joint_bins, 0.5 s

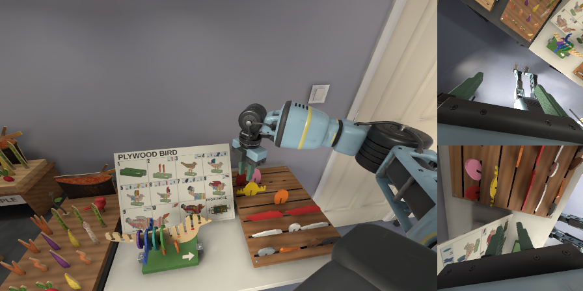R joints 105 57 -87 94 -89 91 -59, 503 -344 192, -1 3 -100, -99 -12 0, 28. L joints 7 132 38 111 137 -94 41, 344 304 460, 0 0 -100, 0 -100 0, 110. Torso joints 477. Base. Head -28 32. Camera 143 -43 599, 74 -40 -53, -48 -88 0

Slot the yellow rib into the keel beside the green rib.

114 133 130 79 124 112 144 64 128 128 128 128 128 128 128 255 128 128 128 128 128 128
